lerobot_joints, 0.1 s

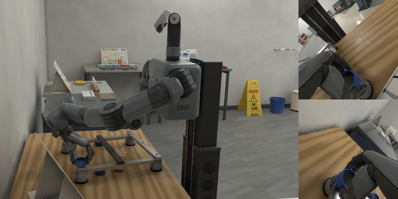R joints 13 10 -3 93 -26 -102 79, 524 -382 100, -4 1 -100, 14 -99 -1, 44, tips 16 16 123, 26 76 125, 6 77 124, -15 70 121. L joints 64 19 -69 74 100 -103 -117, 466 -5 101, -1 0 -100, 100 -7 -1, 45, tips 17 -15 124, 26 -76 125, 6 -76 125, -15 -69 121. Torso joints 733. Base. Camera 546 1445 712, -25 -94 -22, -97 25 3
{"right_j1.pos": 12.7, "right_j2.pos": 10.3, "right_j3.pos": -2.8, "right_j4.pos": 92.5, "right_j5.pos": -25.8, "right_j6.pos": -102.3, "right_j7.pos": 79.4, "right_grip.pos": 46, "right_thumb_x.pos": 16.1, "right_thumb_y.pos": 16.0, "right_thumb_z.pos": 123.4, "right_index_x.pos": 26.2, "right_index_y.pos": 76.3, "right_index_z.pos": 124.9, "right_middle_x.pos": 5.6, "right_middle_y.pos": 77.1, "right_middle_z.pos": 124.5, "right_ring_x.pos": -14.7, "right_ring_y.pos": 70.4, "right_ring_z.pos": 121.0, "left_j1.pos": 64.2, "left_j2.pos": 19.4, "left_j3.pos": -69.0, "left_j4.pos": 73.9, "left_j5.pos": 99.7, "left_j6.pos": -103.0, "left_j7.pos": -117.2, "left_grip.pos": 47, "left_thumb_x.pos": 17.4, "left_thumb_y.pos": -14.7, "left_thumb_z.pos": 124.0, "left_index_x.pos": 26.2, "left_index_y.pos": -75.8, "left_index_z.pos": 124.8, "left_middle_x.pos": 5.6, "left_middle_y.pos": -76.2, "left_middle_z.pos": 124.6, "left_ring_x.pos": -14.6, "left_ring_y.pos": -69.4, "left_ring_z.pos": 120.7, "t1.pos": 733.4, "forward.pos": 0.0, "left.pos": 0.0, "turn_left.pos": 0.0}

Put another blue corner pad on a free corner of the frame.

{"right_j1.pos": 17.0, "right_j2.pos": 8.0, "right_j3.pos": -0.5, "right_j4.pos": 86.6, "right_j5.pos": -28.6, "right_j6.pos": -107.6, "right_j7.pos": 88.0, "right_grip.pos": 44, "right_thumb_x.pos": 17.1, "right_thumb_y.pos": 16.0, "right_thumb_z.pos": 123.4, "right_index_x.pos": 26.2, "right_index_y.pos": 77.3, "right_index_z.pos": 124.9, "right_middle_x.pos": 5.6, "right_middle_y.pos": 78.1, "right_middle_z.pos": 124.5, "right_ring_x.pos": -14.7, "right_ring_y.pos": 71.4, "right_ring_z.pos": 121.0, "left_j1.pos": 68.8, "left_j2.pos": 16.7, "left_j3.pos": -75.6, "left_j4.pos": 72.1, "left_j5.pos": 99.8, "left_j6.pos": -105.7, "left_j7.pos": -129.2, "left_grip.pos": 46, "left_thumb_x.pos": 17.4, "left_thumb_y.pos": -13.7, "left_thumb_z.pos": 124.0, "left_index_x.pos": 26.2, "left_index_y.pos": -76.8, "left_index_z.pos": 124.8, "left_middle_x.pos": 5.6, "left_middle_y.pos": -77.2, "left_middle_z.pos": 124.7, "left_ring_x.pos": -14.9, "left_ring_y.pos": -69.4, "left_ring_z.pos": 120.7, "t1.pos": 733.8, "forward.pos": 0.0, "left.pos": 0.0, "turn_left.pos": 0.0}
